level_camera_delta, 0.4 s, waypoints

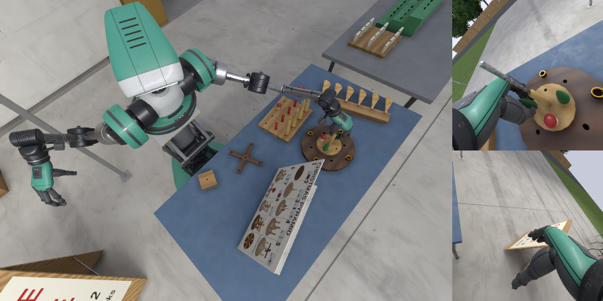R -691 670 235, 0 100 0, -4 0 -100, 96, tips 15 -12 123, 21 106 124, 4 106 125, -13 107 122, -28 104 102. L 409 898 519, 0 100 -1, -87 0 50, 14, tips 15 -31 124, 24 -59 126, 7 -61 126, -10 -43 56, -22 -41 51. Base. Camera 1744, -12 88 46, 99 13 0

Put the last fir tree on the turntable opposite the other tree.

R500500500500498500500t500500500i500500500r500500500 L499505501499500498486t502492498i499506498m500503499r501500500l500500500 B500500500
